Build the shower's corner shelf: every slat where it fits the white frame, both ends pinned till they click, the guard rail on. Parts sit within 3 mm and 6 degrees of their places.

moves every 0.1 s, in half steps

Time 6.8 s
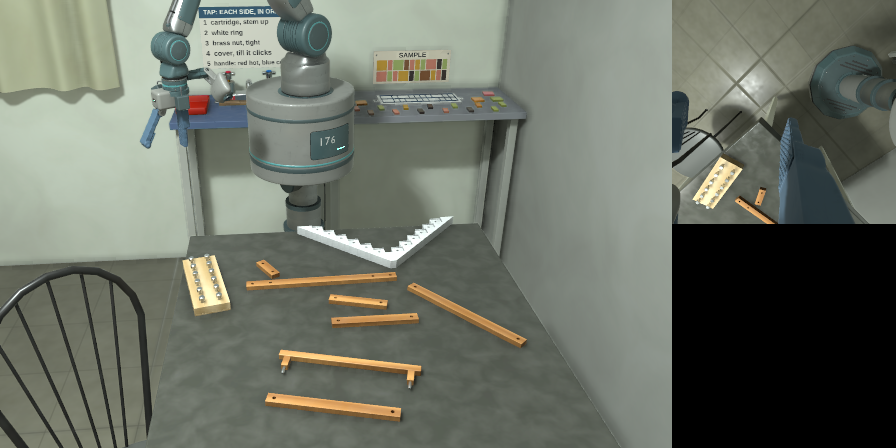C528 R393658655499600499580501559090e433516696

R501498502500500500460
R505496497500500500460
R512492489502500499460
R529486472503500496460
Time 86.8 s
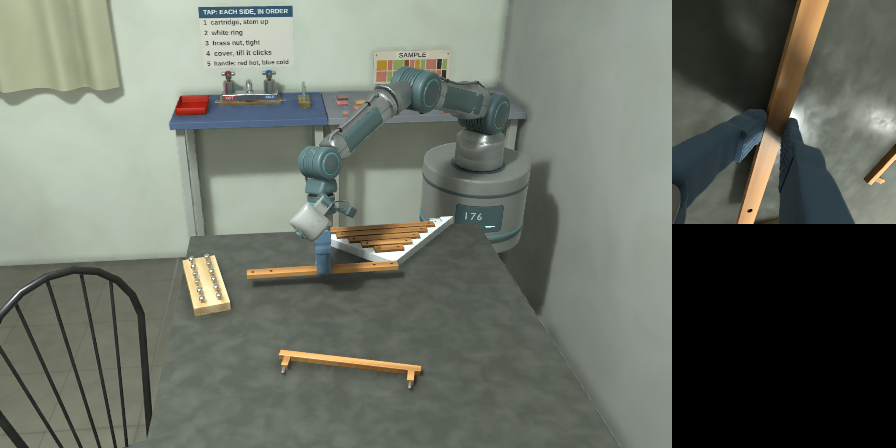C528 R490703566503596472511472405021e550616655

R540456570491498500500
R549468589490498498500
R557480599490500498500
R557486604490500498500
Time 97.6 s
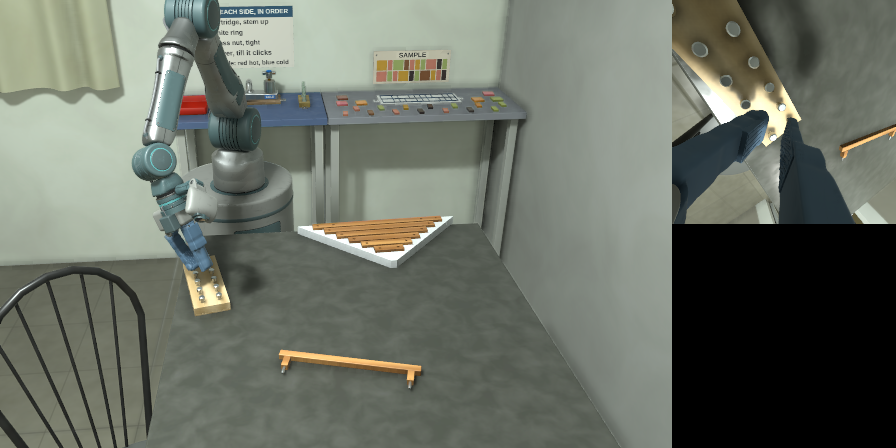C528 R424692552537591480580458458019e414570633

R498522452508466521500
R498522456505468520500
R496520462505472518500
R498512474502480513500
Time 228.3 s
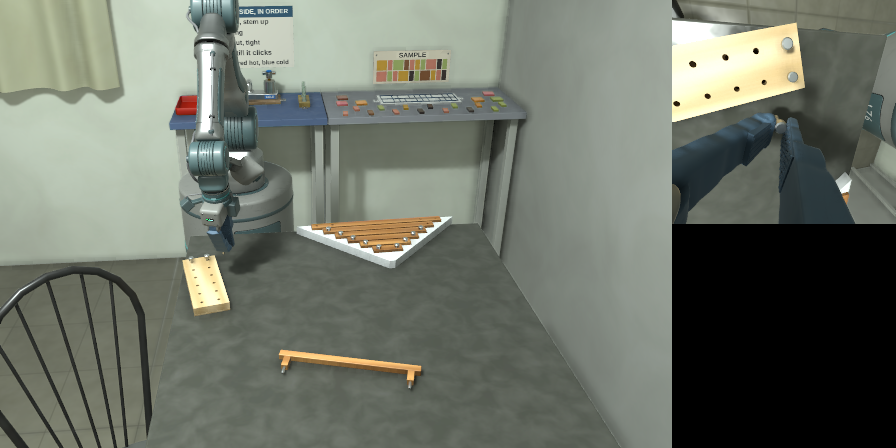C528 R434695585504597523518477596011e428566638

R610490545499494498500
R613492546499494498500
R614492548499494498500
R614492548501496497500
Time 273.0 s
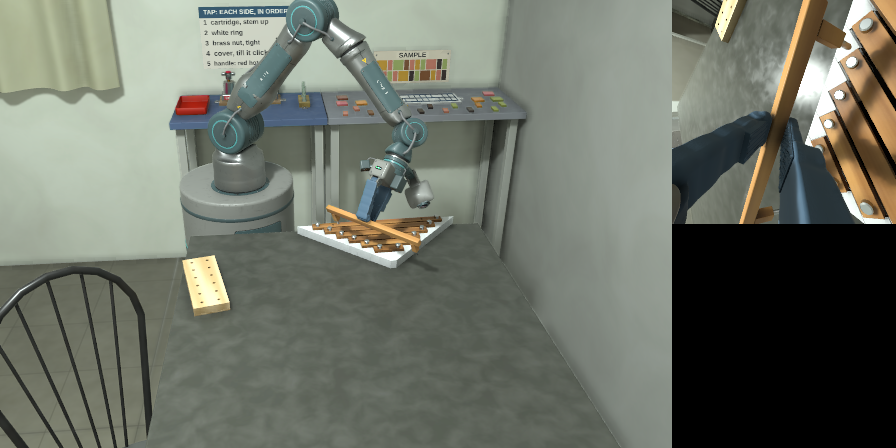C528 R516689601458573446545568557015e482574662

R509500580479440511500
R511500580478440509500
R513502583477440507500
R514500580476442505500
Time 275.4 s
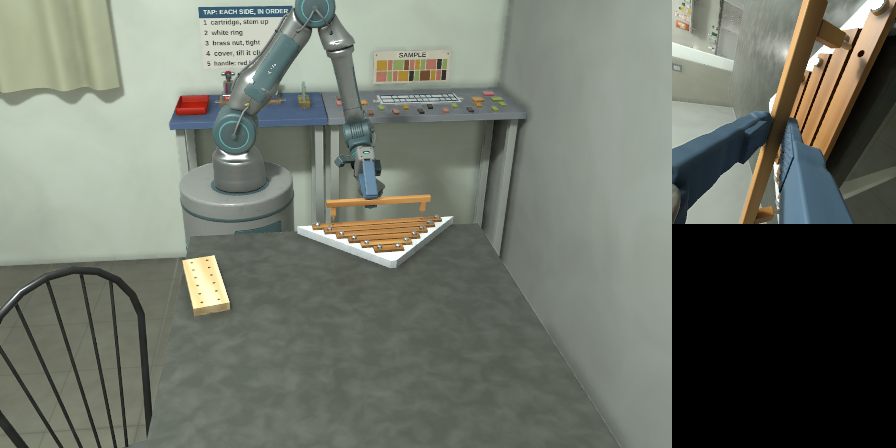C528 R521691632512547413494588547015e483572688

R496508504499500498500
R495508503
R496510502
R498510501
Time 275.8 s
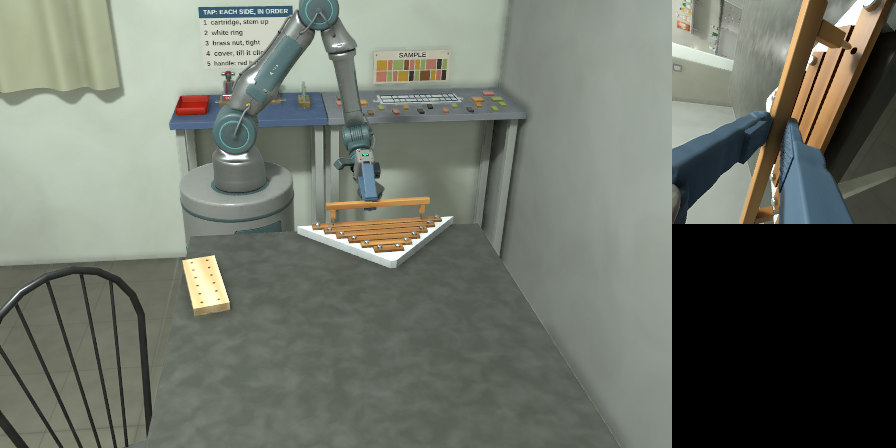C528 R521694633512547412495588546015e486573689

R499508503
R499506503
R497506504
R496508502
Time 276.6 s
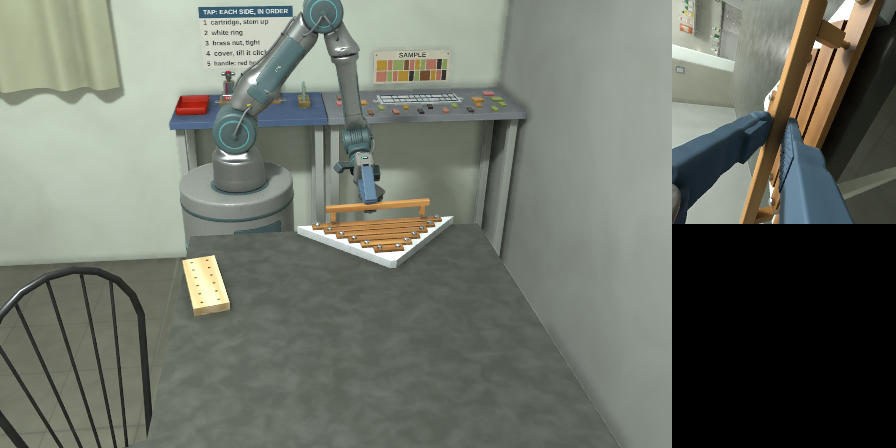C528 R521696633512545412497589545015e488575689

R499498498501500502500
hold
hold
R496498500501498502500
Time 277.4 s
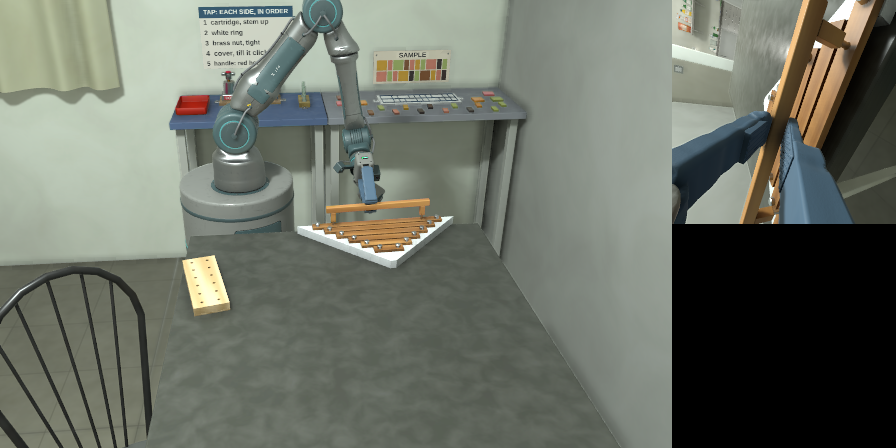C528 R521696633513546412497589546015e488575689

R497490499
R497482499
R498472501
R498474501
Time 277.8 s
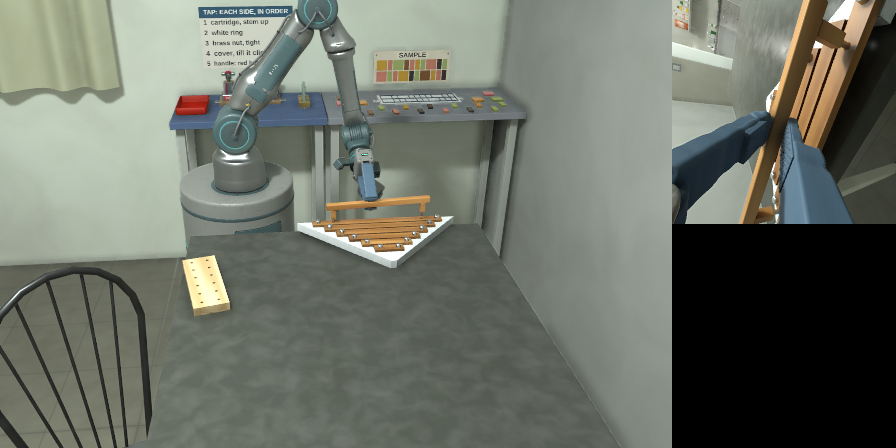C528 R521693633513547413496588547015e484573688

R498480501
R498488501
hold
hold
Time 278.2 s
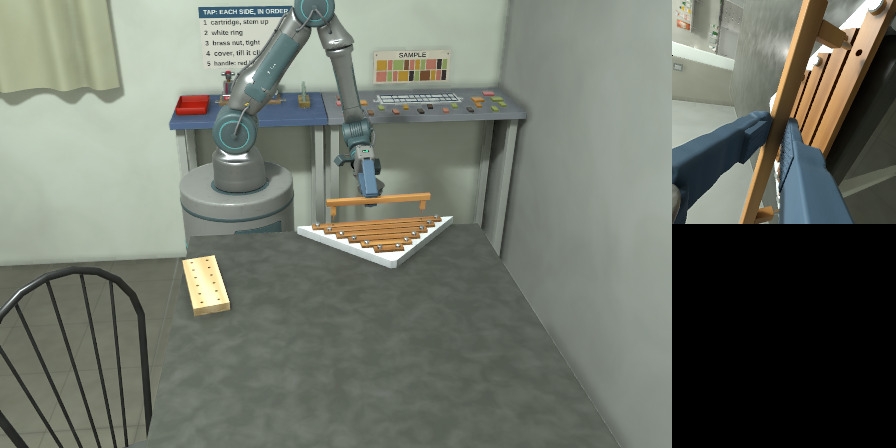C528 R521691633513547413495588547015e483571688

hold
hold
R497500499500500500500
R497504499501500502500
R497508499
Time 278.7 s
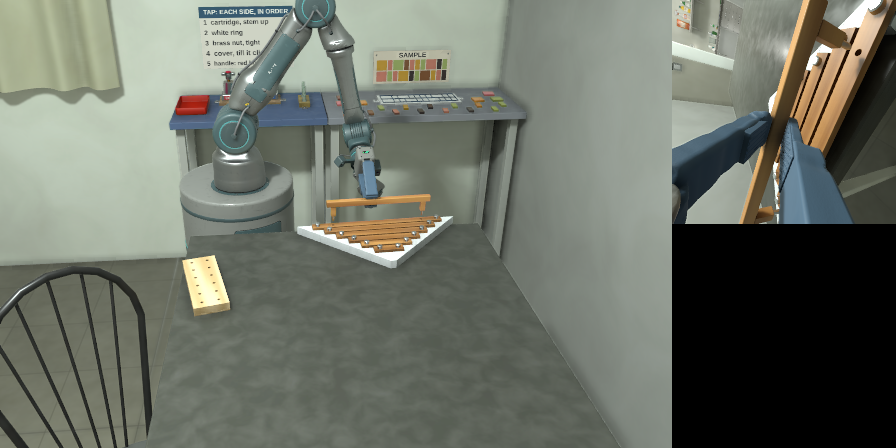C528 R521692633512547413494588547015e483572688

R498510501501500502500
R496510502
R496510502
R496508502
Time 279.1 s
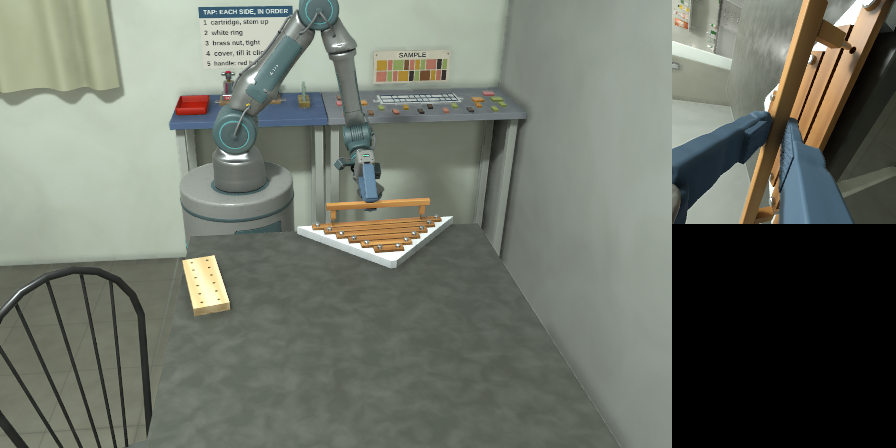C528 R521694633512547413493588547015e485573688

R498508501
R496508502
R496508502
R496508502
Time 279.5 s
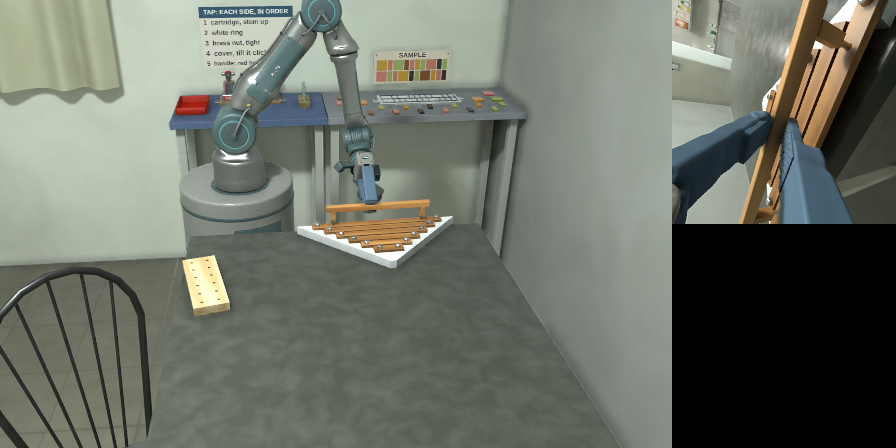C528 R521696633512547413494588547015e487574689

R497508504
R497506504501500502500
R497506504
R496506502
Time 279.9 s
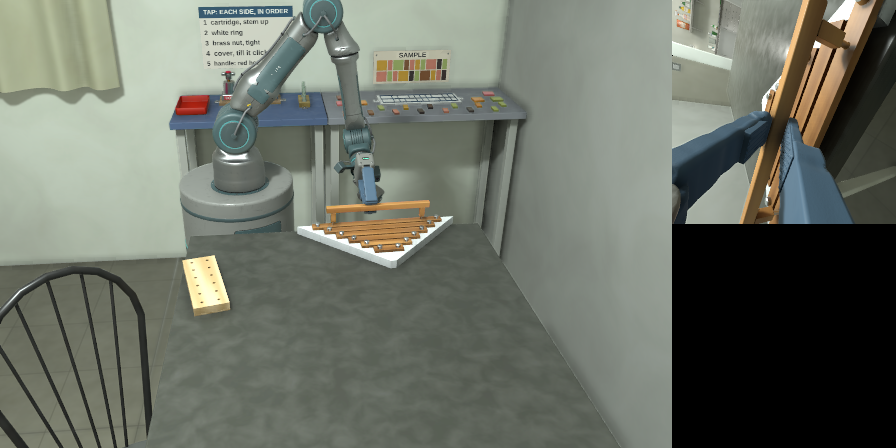C528 R521696633512547412494588546015e488575689

hold
hold
hold
R498498501500500500500
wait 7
R498498501500500500510
R498498501500500500509
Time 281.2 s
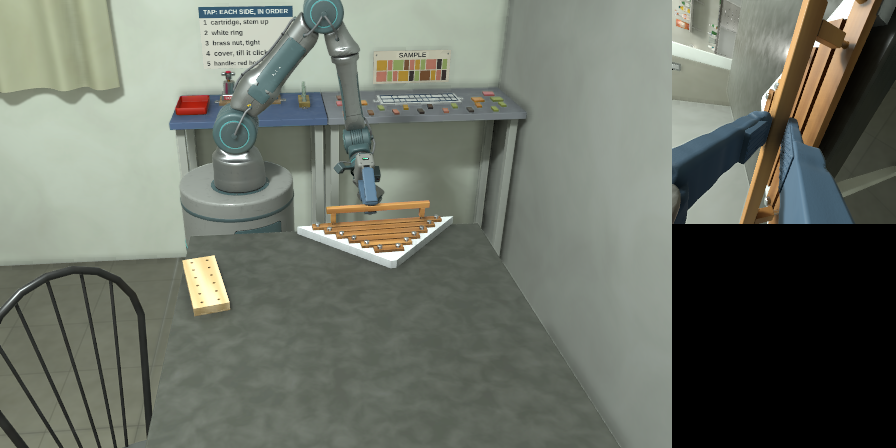C528 R521697633512547412494588546015e488575689

hold
hold
hold
R496496504
R495498512501500502500
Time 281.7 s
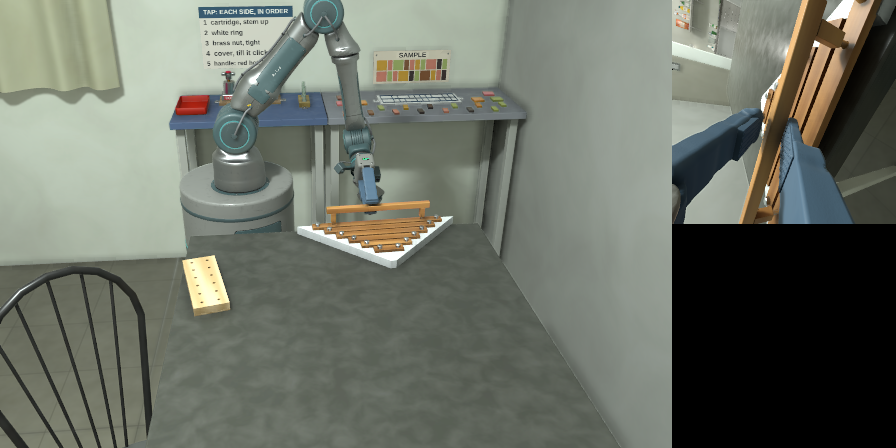C528 R521697634512547413494588547025e488575689

R496494518504500504500
R497488521511500504500
R498478514520500504500
R501474506529500504500
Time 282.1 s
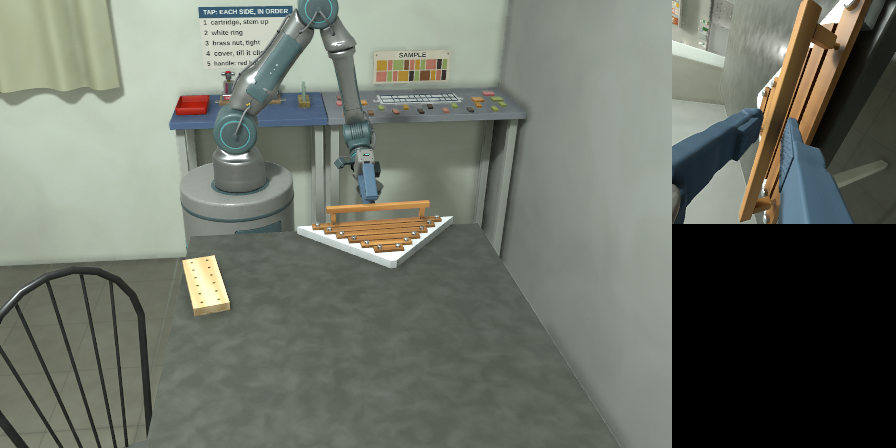C528 R521696637511551415492586551024e483571690

R505472502536502504500
R508472503538502505500
R509476500539500507500
R509480496539500507500
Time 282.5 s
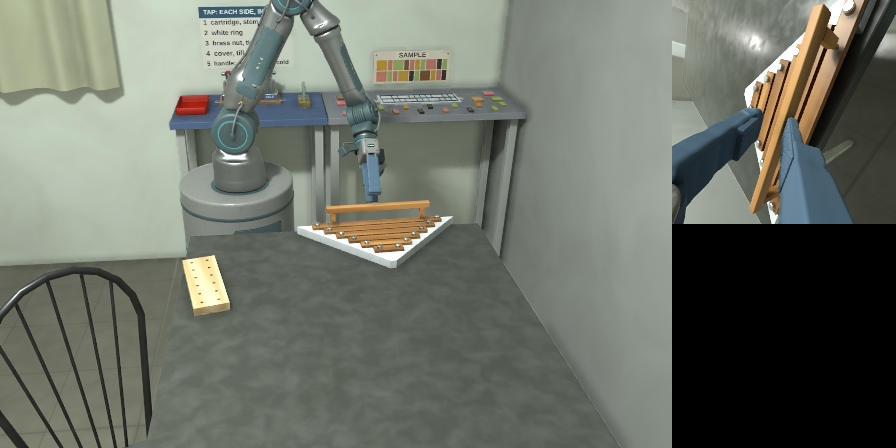C528 R523690637509573432489568572025e467563684

R510488488538500505500
R510494484538500505500
R509500482538500505500
R509500482538500505500
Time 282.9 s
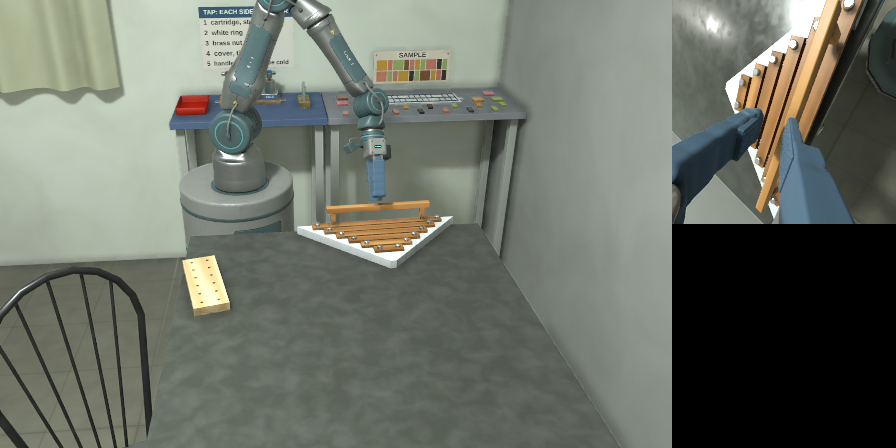C528 R525689634506589454487546588024e461560678

R508500485531500504500
R505498488524500504500
R502504495514500502500
R500508500
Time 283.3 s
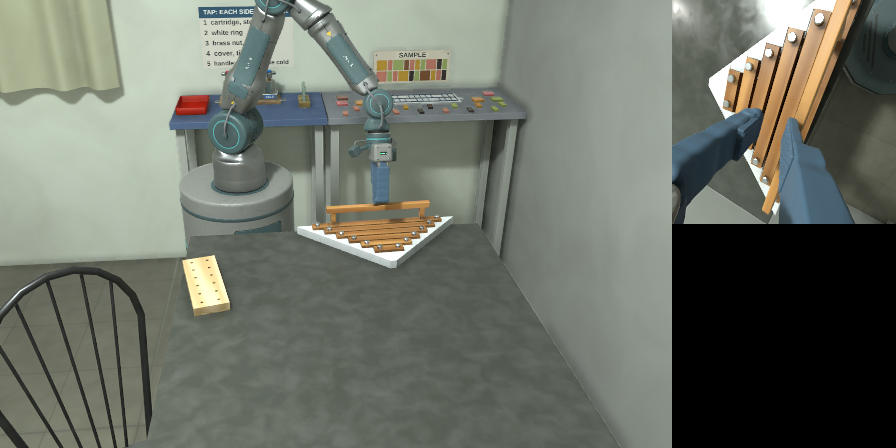C528 R527689632504596471486529595025e461561673

R497512504
R496512506
R495514507
R495518507
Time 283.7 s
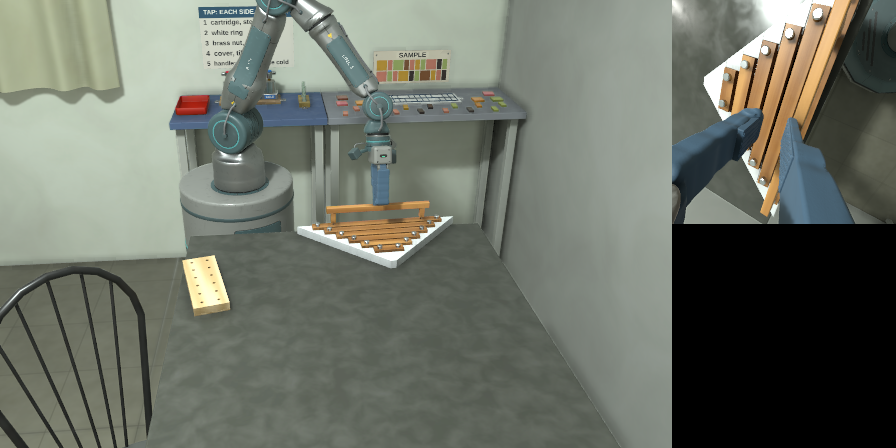C528 R527691632504596471486529595025e462561673

R494520505
R495520503
R496518500
R496516500
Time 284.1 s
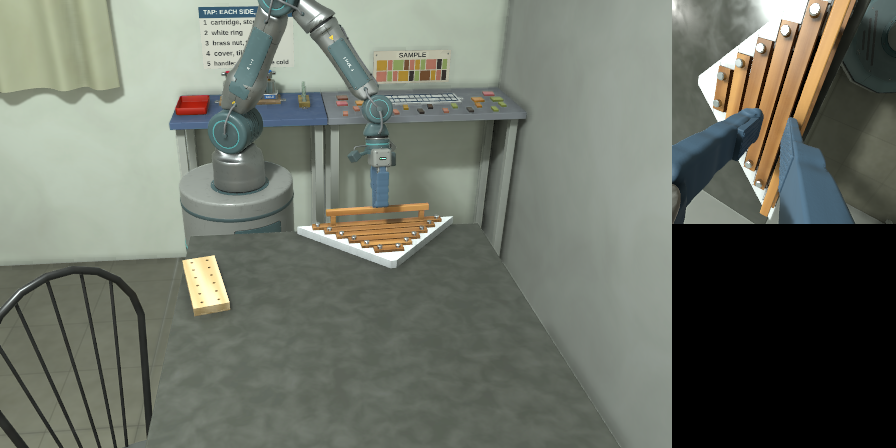C528 R527693633504596471486529595024e463562673

R494516501
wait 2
R494508501
R495498503
R492480506
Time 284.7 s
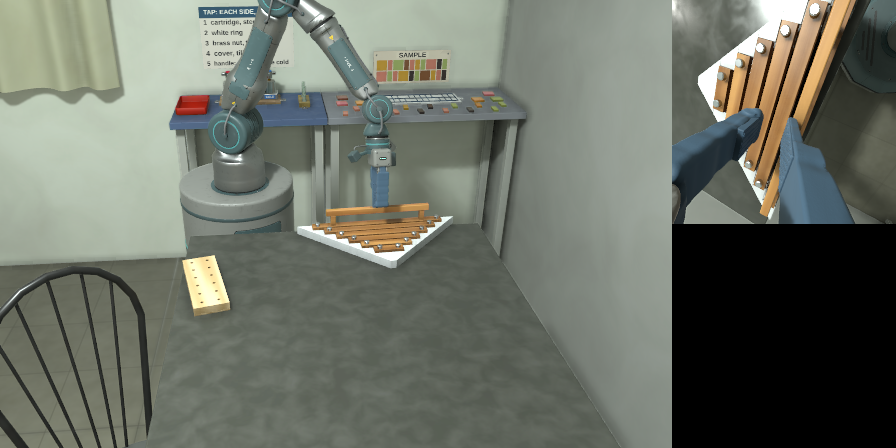C528 R527693633504596471486529595025e463562673

R491458513
R486438530
R480432546
R472434565
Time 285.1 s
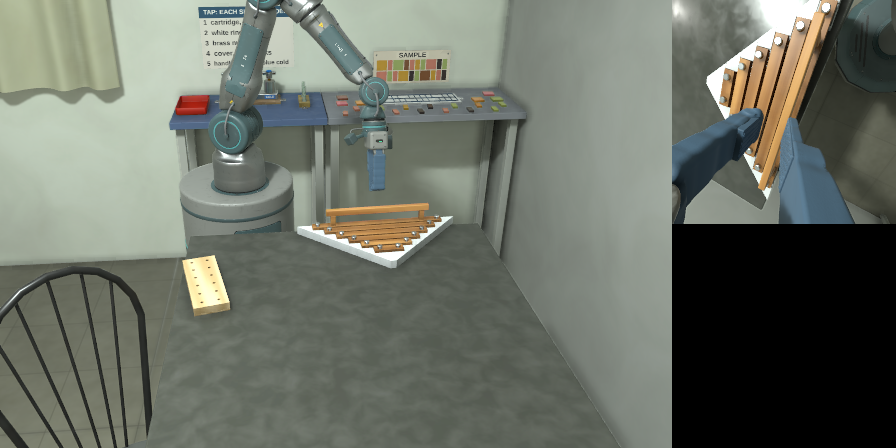C528 R524681640504596471486529595025e454558678

R466440575
R468448574
R472456565
R480468546
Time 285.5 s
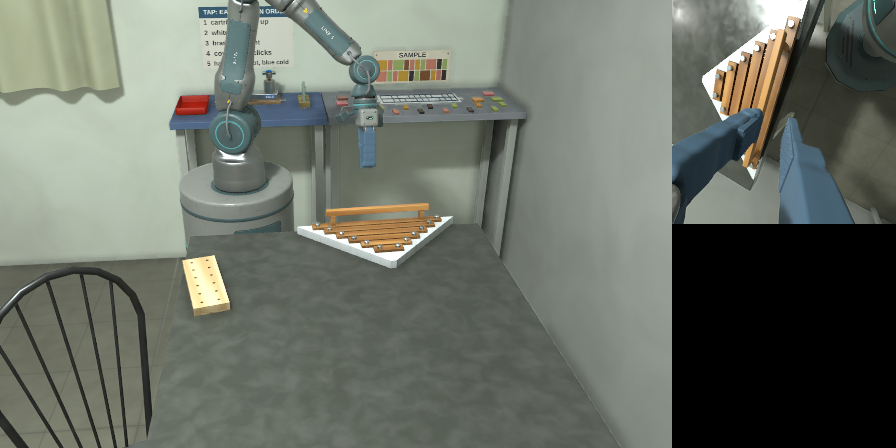C528 R518672654504596471486530595024e441555684

R486480530
R491490513
hold
hold
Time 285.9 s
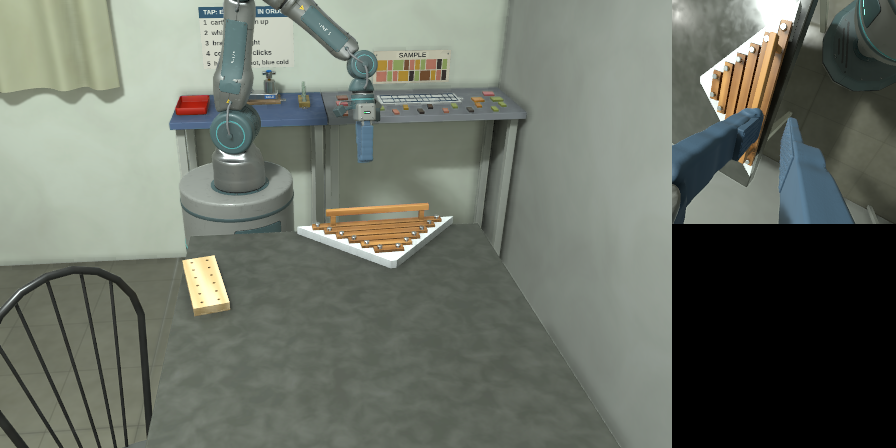C528 R517670657504596471486529595024e437555685

R498498501
hold
hold
hold
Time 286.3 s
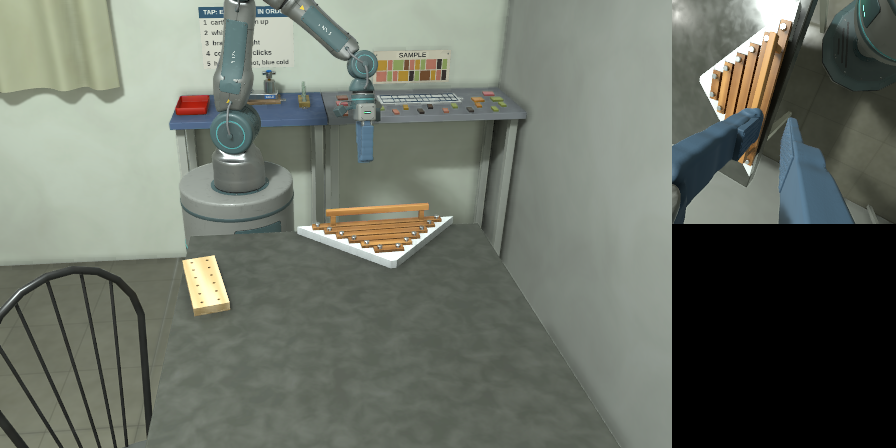C528 R517670657504596471486529595025e438555685

hold
hold
hold
hold
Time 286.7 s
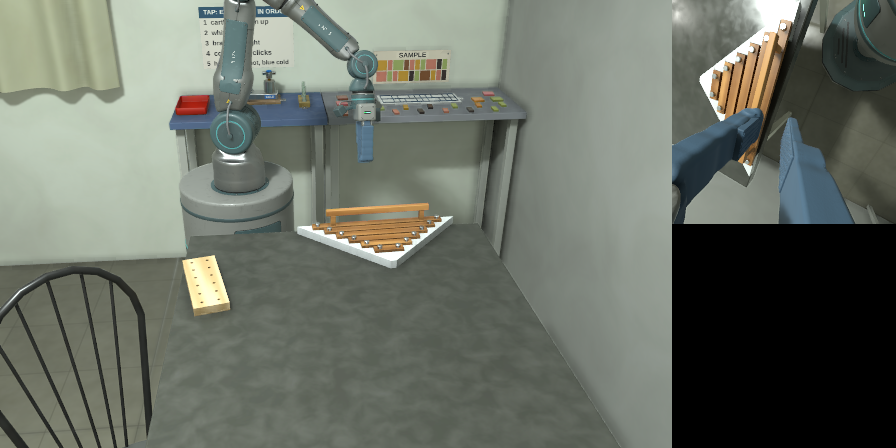C528 R517670657504596471486529595025e438555685

done
